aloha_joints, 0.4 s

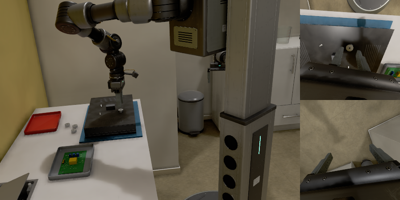R joints 11 10 27 86 20 -101 0, 425 -503 24, 0 0 -100, 74 68 0, 110. L joints 86 33 -126 114 -56 -17 -148, 413 253 111, 0 0 -100, -72 69 0, 38. Torso joints 832. Base. Camera -717 955 645, 73 -57 -37, -63 -77 -6
[1.508, 0.575, -2.198, 1.982, -0.973, -0.295, -2.577, 0.34, 0.187, 0.168, 0.466, 1.505, 0.343, -1.760, 0.001, 1.00, 0.832, 0.000, 0.000, 0.000]

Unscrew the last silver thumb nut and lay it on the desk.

[1.462, 0.559, -2.228, 1.923, -0.913, -0.315, -2.695, 0.34, 0.187, 0.168, 0.467, 1.504, 0.342, -1.758, 0.001, 1.00, 0.832, 0.000, 0.000, 0.000]
